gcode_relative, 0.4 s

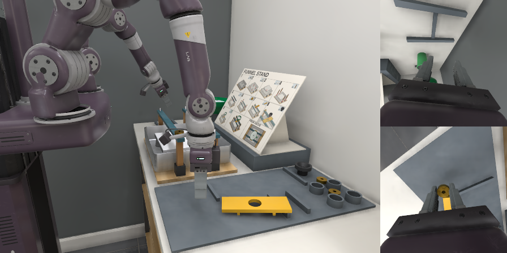R 363 -288 71, 0 0 -100, 31 95 0, 29. L 425 490 146, 45 36 -81, -16 93 33, 50. Base. Camera 192 -804 406, 26 92 -30, 96 -27 -1

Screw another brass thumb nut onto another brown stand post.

T1 G91 G1 X1.1 Y1.6 Z6.8 A0.0 B0.1 C0.2 S19.1
